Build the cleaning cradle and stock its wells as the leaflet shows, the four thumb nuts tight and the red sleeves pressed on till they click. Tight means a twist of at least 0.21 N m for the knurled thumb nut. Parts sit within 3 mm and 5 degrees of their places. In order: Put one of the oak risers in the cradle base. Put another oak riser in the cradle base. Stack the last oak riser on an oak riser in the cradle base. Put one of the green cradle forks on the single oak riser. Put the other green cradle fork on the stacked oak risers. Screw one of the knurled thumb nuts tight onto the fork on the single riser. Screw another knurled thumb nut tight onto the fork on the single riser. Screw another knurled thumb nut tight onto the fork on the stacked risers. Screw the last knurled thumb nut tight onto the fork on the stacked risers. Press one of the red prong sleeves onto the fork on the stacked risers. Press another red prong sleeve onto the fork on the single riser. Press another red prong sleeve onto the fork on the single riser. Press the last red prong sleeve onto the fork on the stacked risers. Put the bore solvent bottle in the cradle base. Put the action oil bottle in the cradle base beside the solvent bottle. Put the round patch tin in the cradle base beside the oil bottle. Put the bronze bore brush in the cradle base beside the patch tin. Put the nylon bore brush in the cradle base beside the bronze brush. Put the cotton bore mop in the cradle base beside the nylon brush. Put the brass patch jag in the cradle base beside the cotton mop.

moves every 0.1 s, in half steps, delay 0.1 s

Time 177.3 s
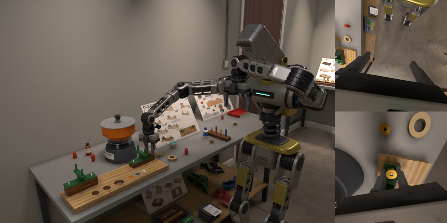C518 R468678597500600500586500449027e517594641 L579598553500600500567500426110e619552494

R496500503500608500500
R494500503500608500500
R492500503500610500500
R493500505502610502500
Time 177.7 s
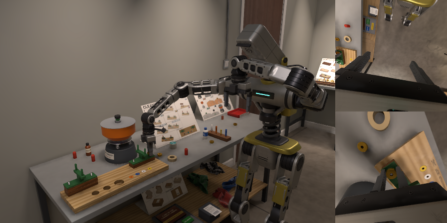C518 R469678596501600500522499403027e517593641 L579598553500600500567500426110e619553494

R493500505502610502500e500492498
R493500507502610502500e497492496
R493500509502608502500e498496498
R493500511502608502500e498498500
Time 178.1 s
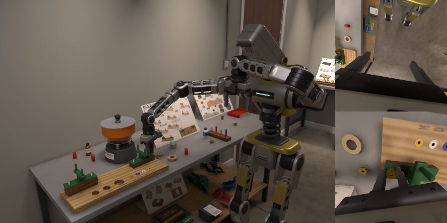C518 R469678595501600499436499423027e517593640 L579598553500600500567500426110e619553494

R493500511502610500500e500494500
R495500511504610499500
R496500513504606499500
R498500512504588499500
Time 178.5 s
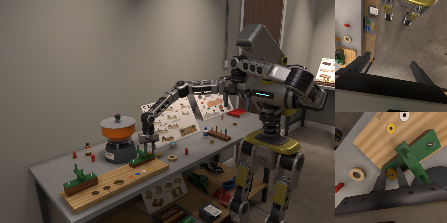C518 R468678595500600499400500492028e516592640 L578598553500600500567500426110e619552494

R499500510502564500500
R499502508502536500500
R501500504502514500490
hold
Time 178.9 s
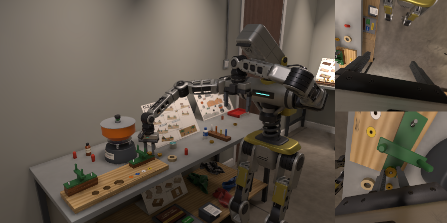C518 R468678596500600499402500522029e517592640 L579598553500600500567500426110e619552494

hold
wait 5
R498502502500500500510
hold
hold
